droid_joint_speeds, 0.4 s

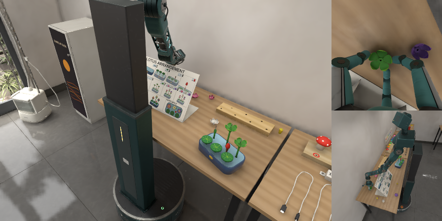R joints -18 26 48 41 -77 82, 467 196 28, 0 0 -100, 26 -97 0, 50, tips 0 -52 152, 20 12 152, -20 12 152. Torso joints 820. Base. Camera -657 -674 845, 62 50 -61, 63 -77 1

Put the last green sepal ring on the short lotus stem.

[0.26, -0.26, 0.88, -0.06, -0.53, 0.43, 0.77, 0.000, 0.000, 0.000, 0.000, 0.000, 0.000, 0.000, 0.000, 0.000, 0.000, 0.000, 0.000, 0.000]
